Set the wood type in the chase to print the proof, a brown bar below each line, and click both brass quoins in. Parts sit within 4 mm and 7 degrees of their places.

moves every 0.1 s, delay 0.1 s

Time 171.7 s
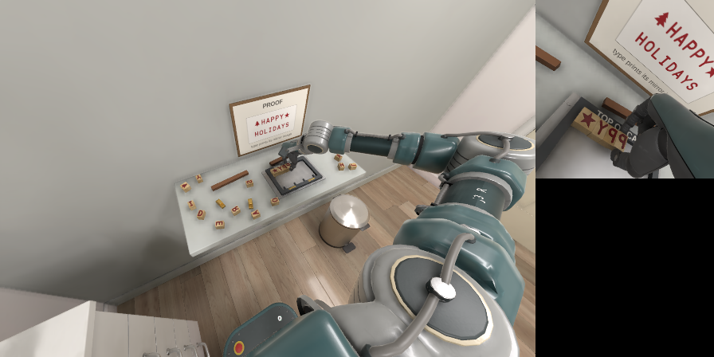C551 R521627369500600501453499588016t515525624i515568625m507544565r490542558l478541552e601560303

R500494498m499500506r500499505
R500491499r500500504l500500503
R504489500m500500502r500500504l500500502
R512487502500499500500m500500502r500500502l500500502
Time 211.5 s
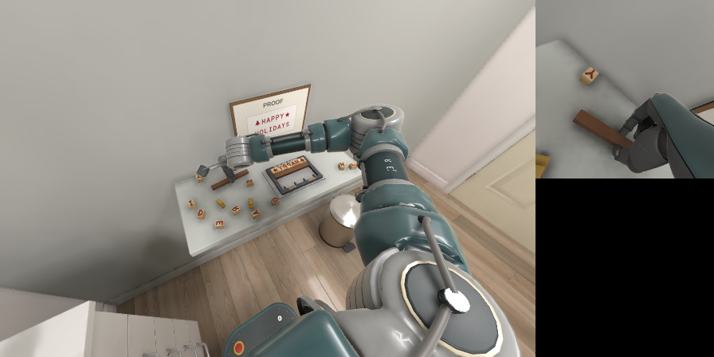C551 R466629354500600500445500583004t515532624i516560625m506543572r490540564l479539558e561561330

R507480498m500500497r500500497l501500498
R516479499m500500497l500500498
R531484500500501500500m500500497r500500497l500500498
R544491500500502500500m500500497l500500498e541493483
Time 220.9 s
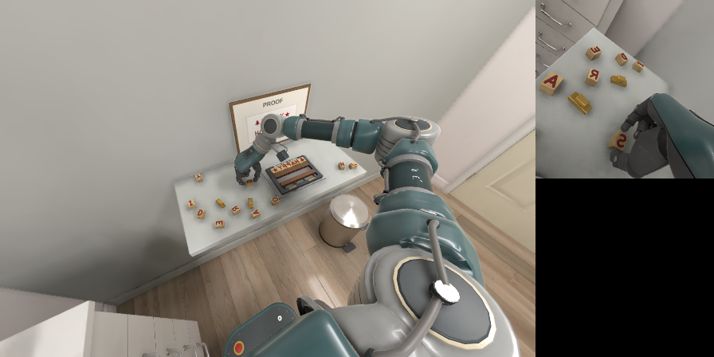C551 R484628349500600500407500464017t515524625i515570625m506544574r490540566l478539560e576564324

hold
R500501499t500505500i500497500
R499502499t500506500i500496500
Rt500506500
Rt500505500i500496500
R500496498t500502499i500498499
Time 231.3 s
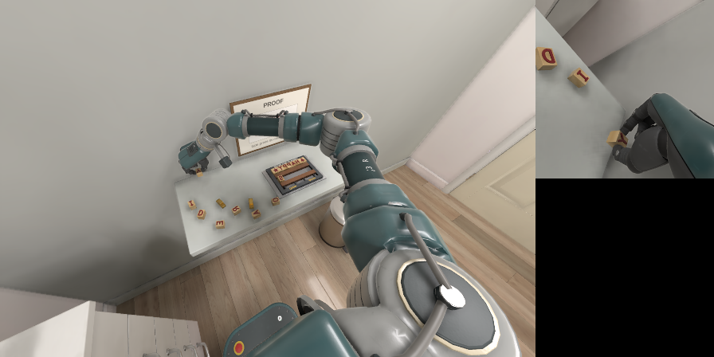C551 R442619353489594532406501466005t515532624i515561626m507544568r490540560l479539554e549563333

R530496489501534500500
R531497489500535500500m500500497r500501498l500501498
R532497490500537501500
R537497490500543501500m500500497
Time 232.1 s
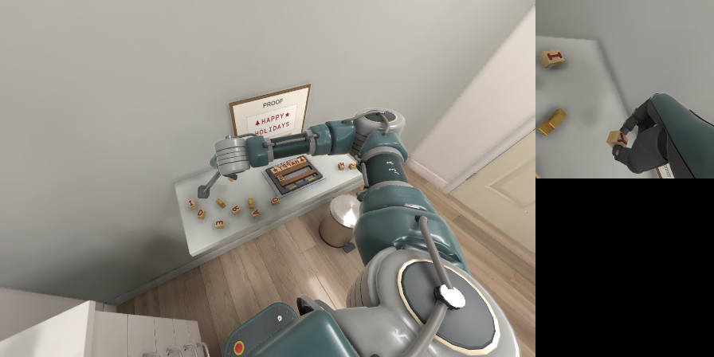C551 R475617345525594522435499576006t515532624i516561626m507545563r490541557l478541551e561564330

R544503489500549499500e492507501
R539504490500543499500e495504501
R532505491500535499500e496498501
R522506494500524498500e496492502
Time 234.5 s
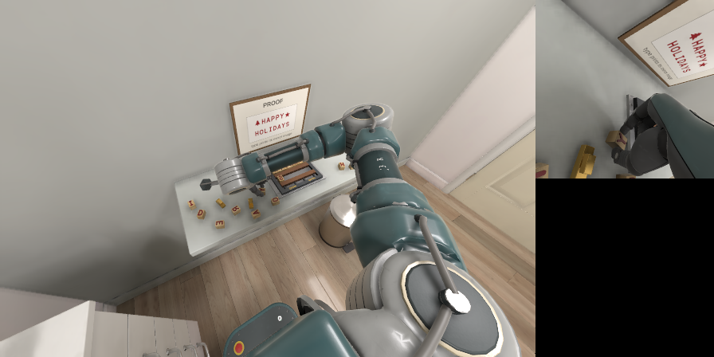C551 R496629340534594498505500600013t515528624i515566626m507545563r490542556l478542551e557562331

Rm499499508r500498507l500498505
R500499499
R500497498m500500503r500499504l500500503
R500494498m500500502r500500502
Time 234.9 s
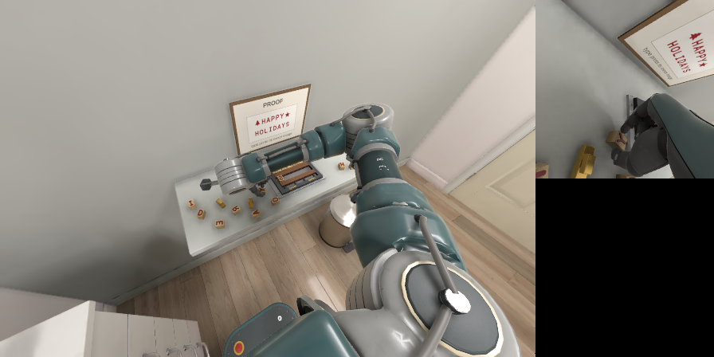C551 R496629340534594498505500600013t515527624i515567626m506543571r490540563l478539556e557561331

R500491499m500500502r500500502l501500502
R500490499500496501500
R500489498500490502500m500500502l500500502
R501491497500479505500m500501502l500500501
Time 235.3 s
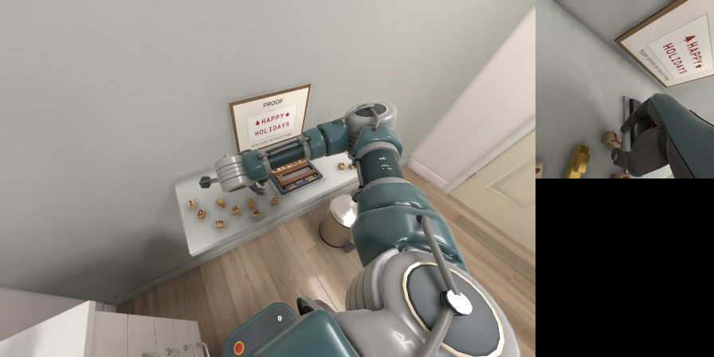C551 R496625340533594500500500600013t515527624i515567626m506543572r490540566l479539559e560559331

R502494498499466508500
R503498498497456509500e563494471
R503499498495452509500
R502499498494454508500
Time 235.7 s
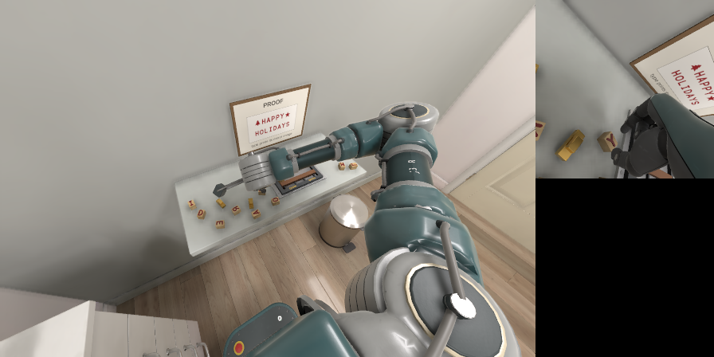C551 R496624340520597511451501587013t515527624i515567626m506544574r490540566l479539559e583557320

R502500498493458507500
R502500499493462506500
R501499500493466505500
R500499501493468503500
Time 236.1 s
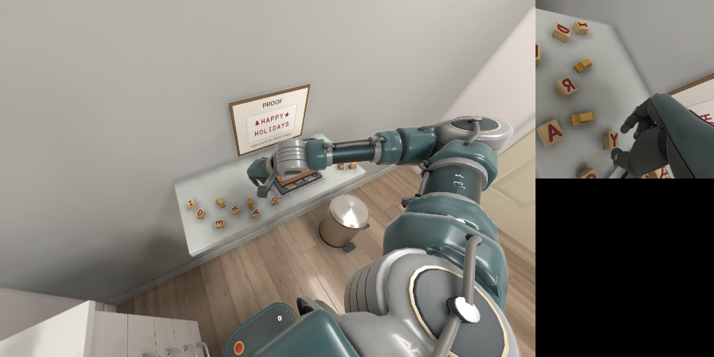C551 R496624339505599509411501545013t515527624i515567626m506544574r490540566l479539559e595556310

R500499501493471503500
R500499500495477502500
R500499499497485501500
R499499498498492500500
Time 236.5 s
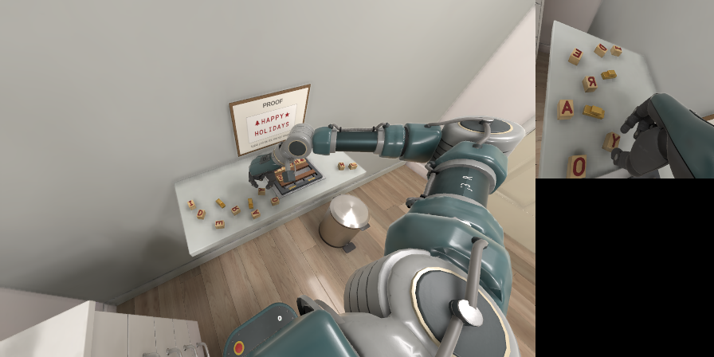C551 R496623340500600501400500509013t515527624i515567626m506544574r490540566l479539559e595556311

R499499498499497500500
hold
hold
R499505499t500497500i500502499
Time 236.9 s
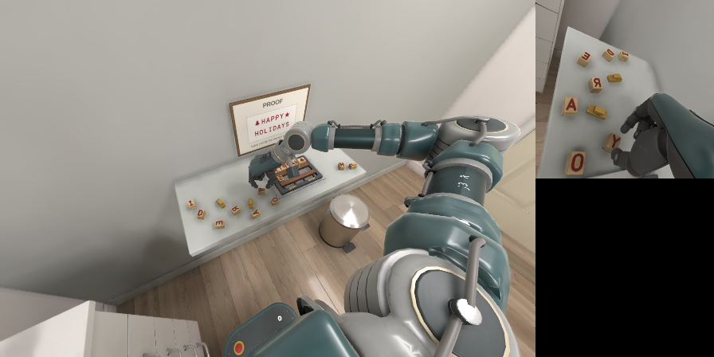C551 R496623340500600500400500505013t515527624i515567626m506544574r490540566l479539559e594556311

R498511499
R498513499i500502500
R499512498
R500507498
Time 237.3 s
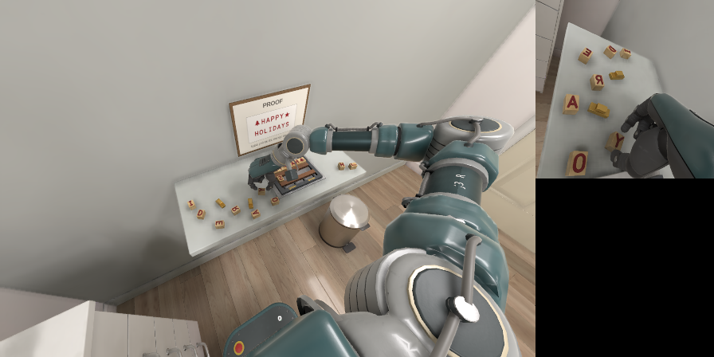C551 R496627340500600500400500505017t515525624i515569625m506544574r490540566l479539559e593557312

hold
hold
R499500499t500503500i500496500
Rt500506500i500494500
R499500499i500494500
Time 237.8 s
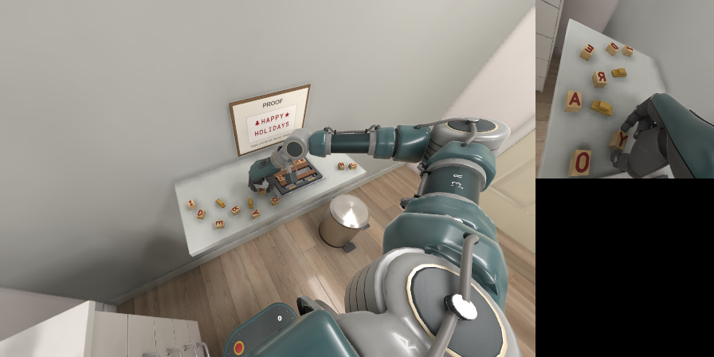C551 R496629340500600500400500505015t515526624i515567626m506544574r490540566l479539559e593558312

Rt500502500i500494500
R499496499t501504499i501495499
R499492499t501508498i501491497m500500497r500501498l500501498
R500487499t502513497i502489496r500500497l501500497
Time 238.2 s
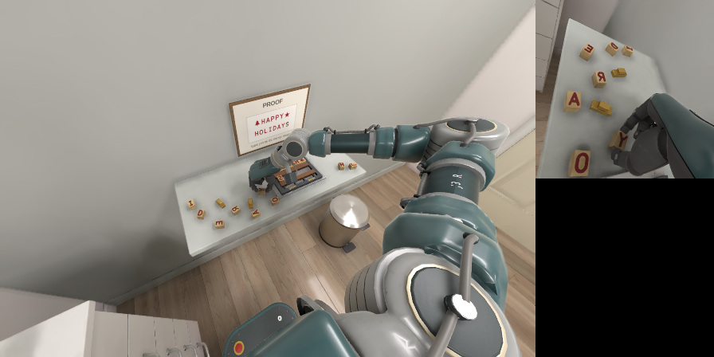C551 R496628340500600500400500505012t515527625i515564626m506544574r490540566l479539559e593557312

R501484499500502500500m500500497r500500497l501501497
R507481503500511500500t501514497i502488497m500500497r500500497l501501498
R514481509500522500500m500500497r500500497l500500498
R524487515500534500500m500500497r500500497l500500498
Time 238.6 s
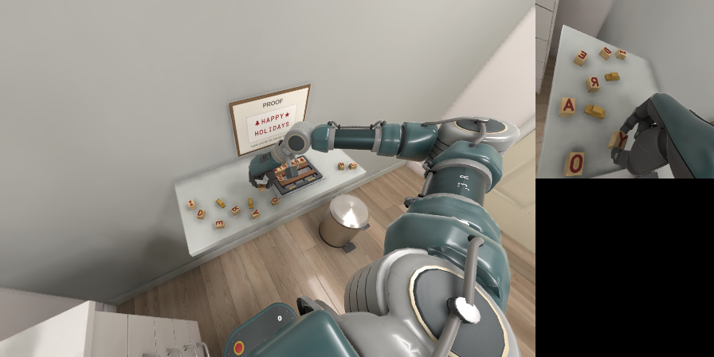C551 R498621341500600500401500516010t515529625i515564626m506544570r490540562l479540556e597556308

R530493519501543500500
R532498520501547500500t501512496i502487496m500500497r500501497l500501498
R530501520500546500500
R524504516500537500500m500500497r500501498l500501498
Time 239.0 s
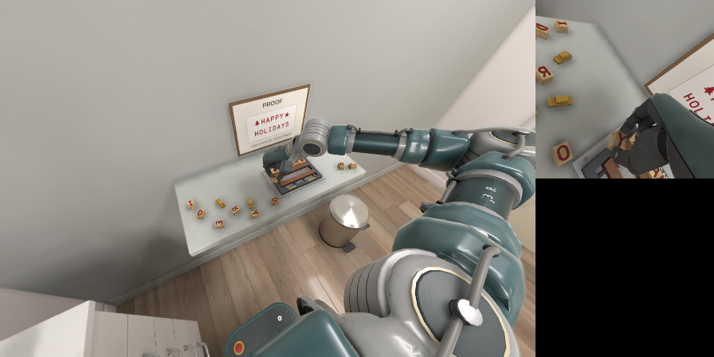C551 R510619350500600500428500570010t515529624i515564626m507544567r490541558l479541553e603557301

R516506511501525500500
R508504504501513500500t501512497m500500497r499501498l500501498
R502502500
hold
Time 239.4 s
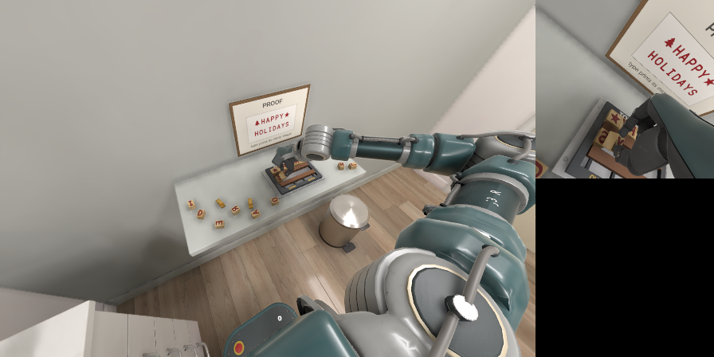C551 R516620355499600501453499589003t513533623i516558624m507544563r490542556l478542551e604557301

hold
hold
Rt503509498m500501500r500501500
hold
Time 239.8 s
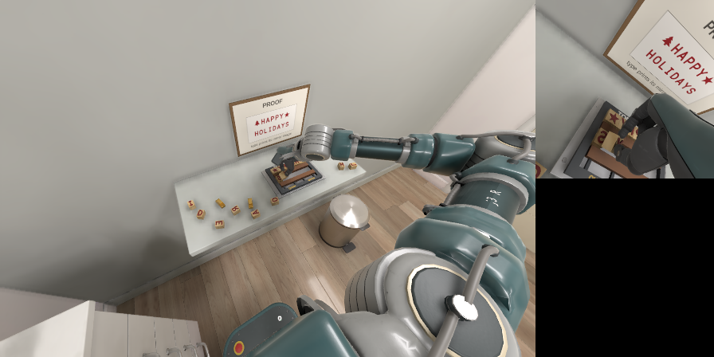C551 R516620355500600501454499589003t513533623i517557624m507544563r490542556l478542551e604557301

R498501497501496498500
R497501496502492496500
R495501496504489495500i501493498
R495501496505487494500
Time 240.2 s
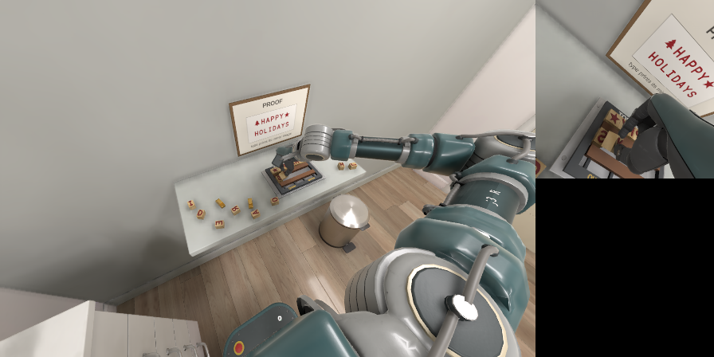C551 R516620355503600503448499585003t513534623i517557624m507545563r490543556l478542551e603557301

R495501495505485494500
R495501495506484494500
R495501494507483495500
R496501494508483495500
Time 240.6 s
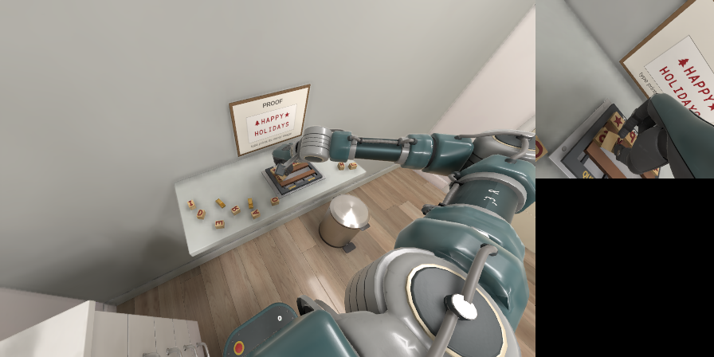C551 R515620354510599514431497572003t513533623i517557624m507545563r490543556l478542551e604557301

R496501494508483495500
R497502494508484495500
R497502493508484496500
R498502493508484497500t504510498i501493498
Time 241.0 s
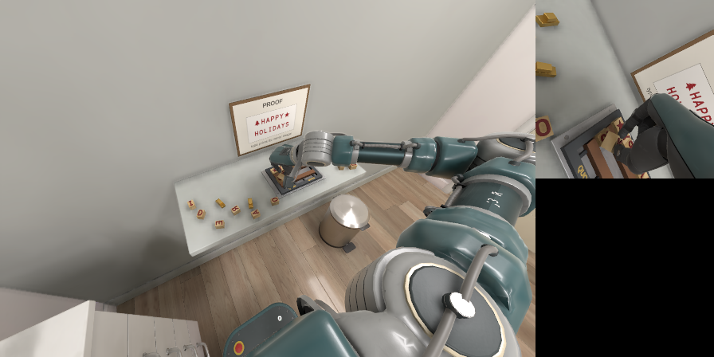C551 R514620353511595528416494554003t513533624i517557624m507545563r490543556l478542551e605557299

R499502493508485497500
R499503494507486498500
R499503494506487498500t503510497i501491498
R499503495505489499500
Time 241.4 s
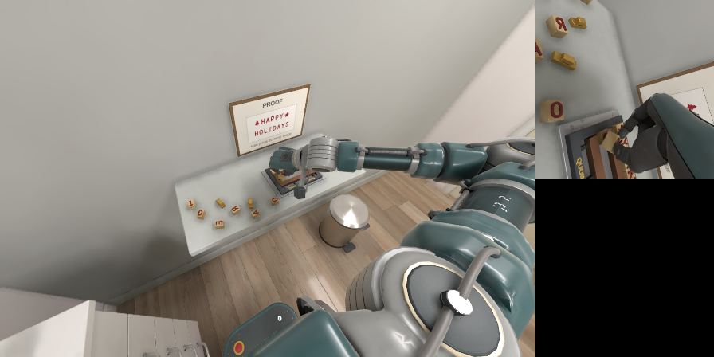C551 R513620352507591541406492535002t513533624i517557624m507545563r490543556l478542551e607558296

R499503496503493499500
hold
hold
R499502498500500500500
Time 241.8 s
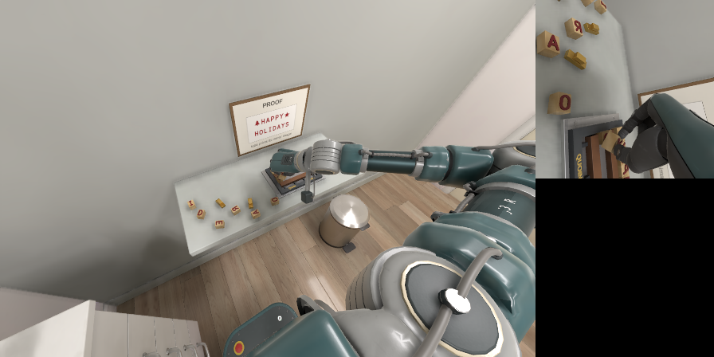C551 R513620351505589545404492527003t513533624i516557625m507545563r490543556l478542551e608557295

hold
hold
hold
R498503497500498497500
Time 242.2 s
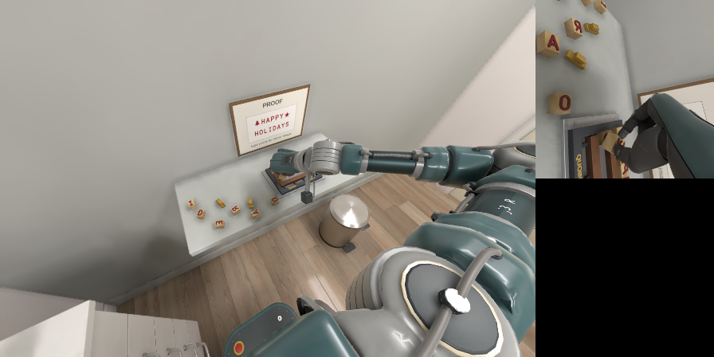C551 R513620351505589546404491527003t513533624i516556625m507545563r490543556l478542551e608558295

R496503497501496493500
R494503497503495489500
R493503496504494486500
R493504496504493485500
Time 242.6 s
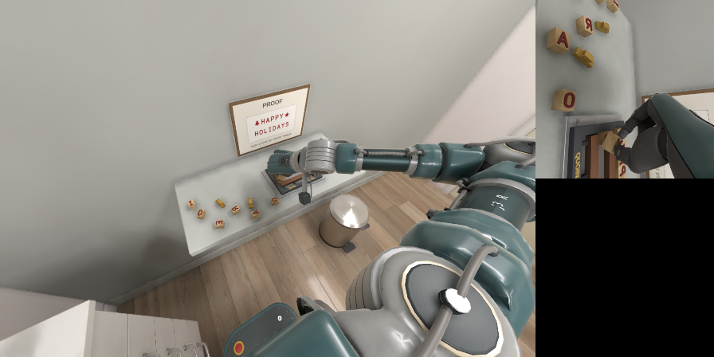C551 R512620351514585550402504521003t512533624i516556625m507545563r490543556l478542551e605558299

R493504496504494485500t504512497i501492497
R494503496504495488500
R495503496503496491500
R497502497501497495500
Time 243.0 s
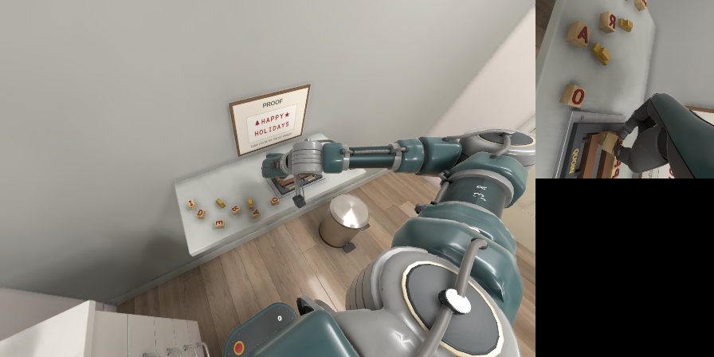C551 R510621350524579556403520514003t512533624i516556625m507545563r490543556l478542551e600558305

hold
R500501498500500499500
hold
R499501498
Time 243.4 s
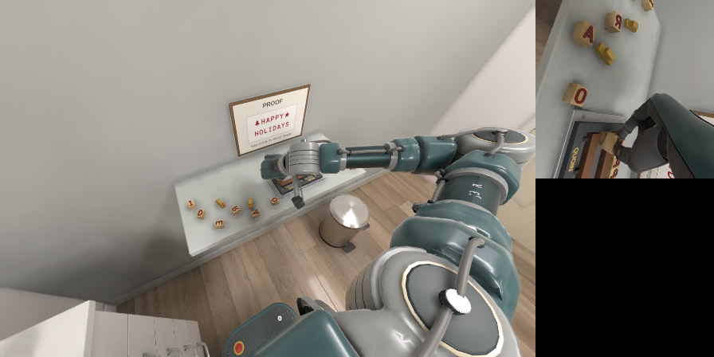C551 R510621350526578557403522514002t513533624i516556625m507545563r490543556l478542551e599558306

hold
R498500498
R498499498
R497499499
R497499499t502507498i501495498
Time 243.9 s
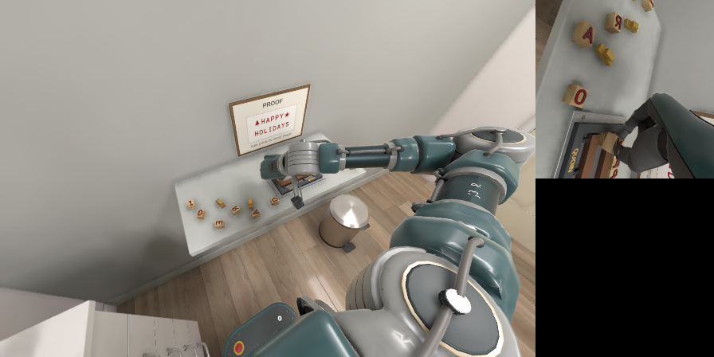C551 R510620350526578557403522514002t513533624i516556625m507545563r490543556l478542551e599558307

Rt501504499i500498499m500500501r500500501l501499501
R499500499m500499502r500500502l501499502
Rm500499503l501499502
Rt501505499i501496499r500499502l500500502
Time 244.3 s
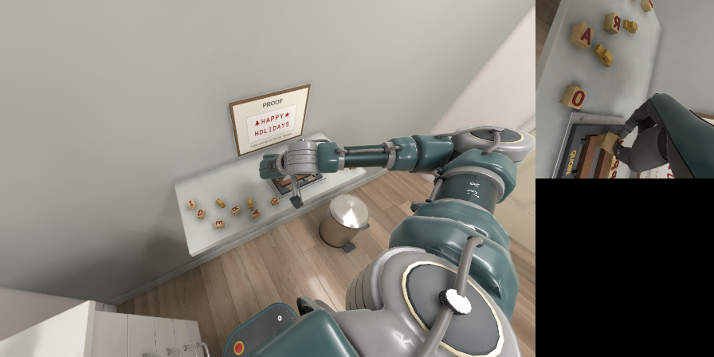C551 R509620350526578557403522514003t513533624i516557625m507545564r490542557l479541552e599558307

hold
hold
hold
R500498499t501504499i500497499m500500501
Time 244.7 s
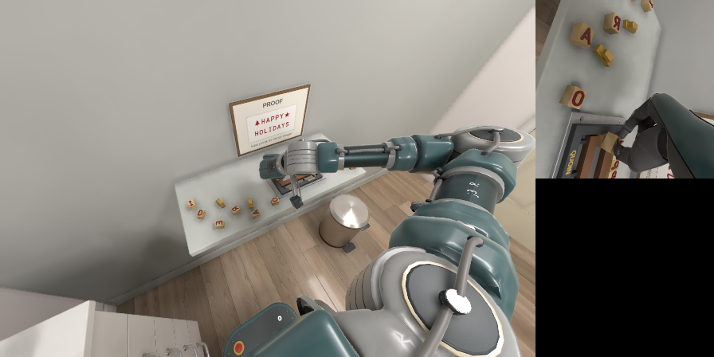C551 R509620350526578557403522514002t513533624i517557625m507544566r490541559l478541553e599558307

R500497499t500501500i500499500
R499495498t500499500i500501500m500500499
R499494498499499501500t500497500i500503500m500500499
R501495500494498503500t500495500i499506500m500500502r500500502l500500501
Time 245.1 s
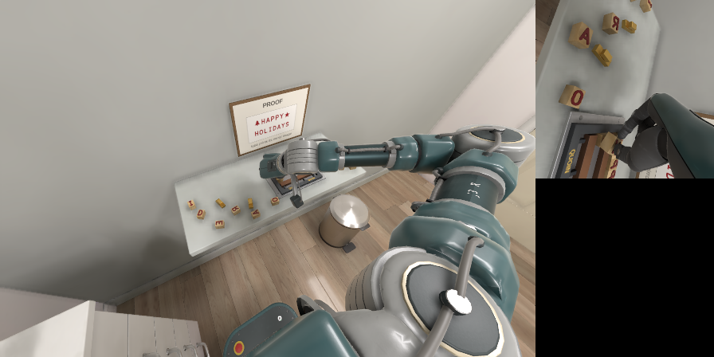C551 R509619349526579556403522513002t513533624i517556625m507544566r490541559l478541553e599558306

R503496502487498505500t501491500i499512501m500498504r500500503l500500502
R505496503480496508500m500498504r500500503l501498505
R505496504474495510500t501495500m500499504r500500503l501498503
R505496504472495512500l501499503
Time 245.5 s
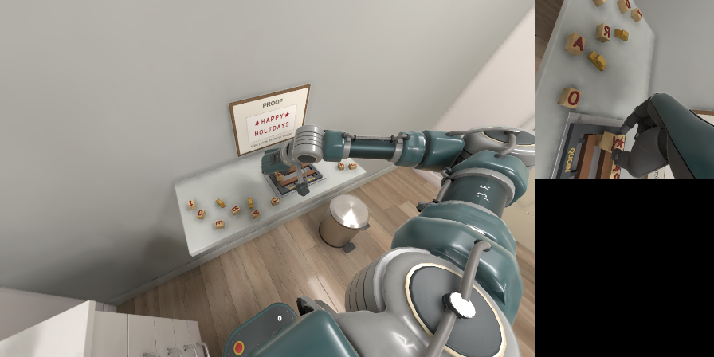C551 R511618350516591539401516505015t514525624i516568626m507542570r490541562l479540557e602557303

R504496504472495511500t501500500m499500502r500500502l500500502
R503496502477495509500m499500502r500500502
R501496501484496506500m500501502
R500498499492498503500i499500500r500499501
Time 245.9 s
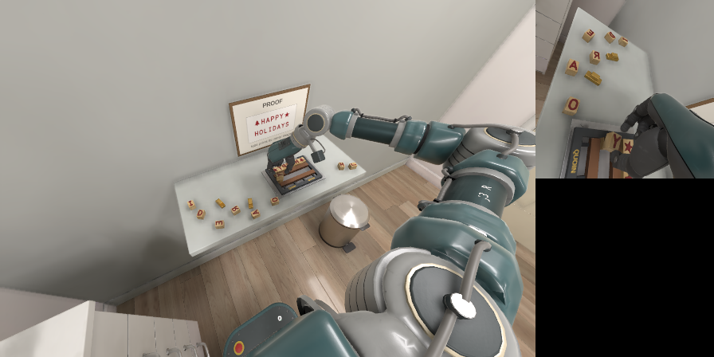C551 R512617351501600504400501495017t515524624i516569626m506542573r490541565l478539559e600557305

Rm500501501r500499501
hold
hold
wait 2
R500503499500495500500
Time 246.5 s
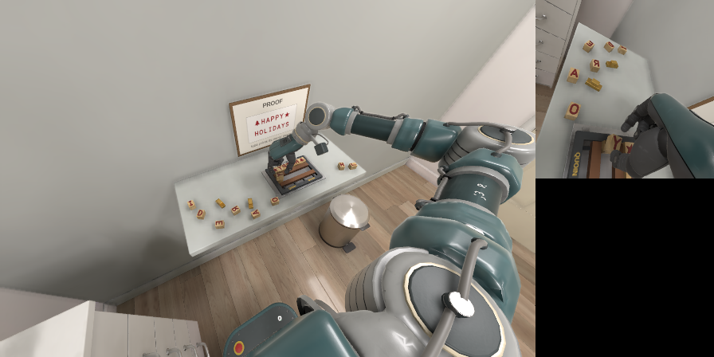C551 R512617351500600500400500494017t515524624i515569626m506543574r490540566l478539559e599557306

R500507500500491500500
R500510500500493500500e495497507
R500510499500497499500
hold
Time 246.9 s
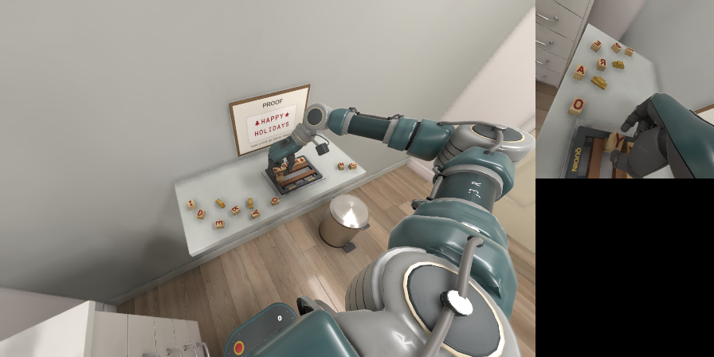C551 R512621351500600500401500485017t515524624i515569626m506543574r490540566l478539559e597557308

hold
R499499499
hold
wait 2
R500501499t500505500i500494500
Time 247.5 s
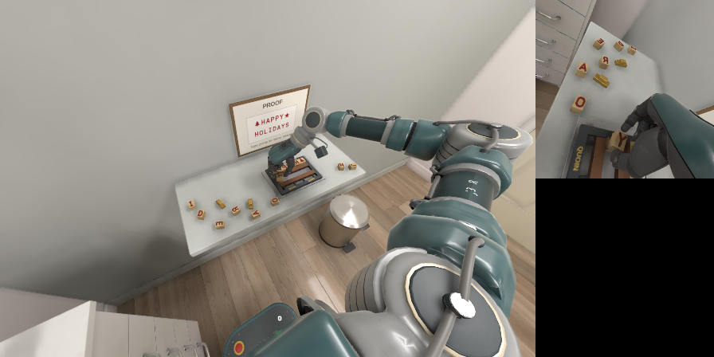C551 R512622351500600500401500485017t515524624i515569626m506543574r490540566l478539559e597557308

R500501499501499501500
R500501498t500505500i501493500
R500499498t500501500i500497499
R500496498t501505499i501493498m500500499r500500499l500500499
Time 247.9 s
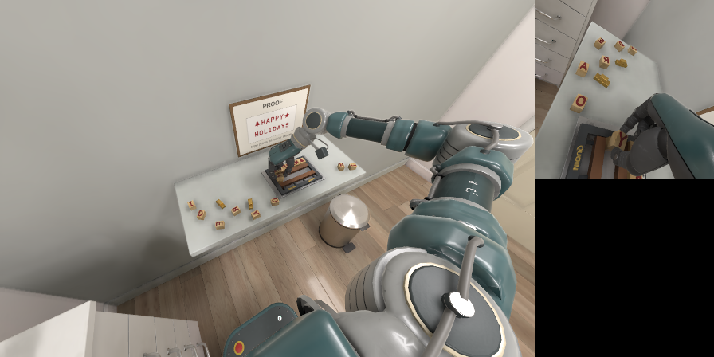C551 R512622351499600500401500484012t515527625i515565626m506543574r490540566l478539559e597557308

R500492499t501510497i501489497m500500497r500500497l501500497
R499487499t501513497i502488497
R499485499500502500500t501512497m500500497r500500497l501501497
R500490499500508500500t501513497m500500497r500500497
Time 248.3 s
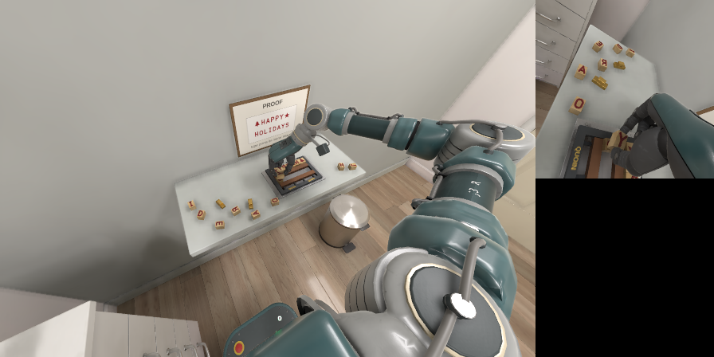C551 R512618352500600500401500485010t515528624i515563626m506544571r490540563l479540556e598557307

R502497500500517500500m500500497r500500497l500500498
R504501501500529500500m500500497r500500497l500500498
R505502501500538500500
R504502501500541500500t501512497i502488496m500500497r500501497l500501498
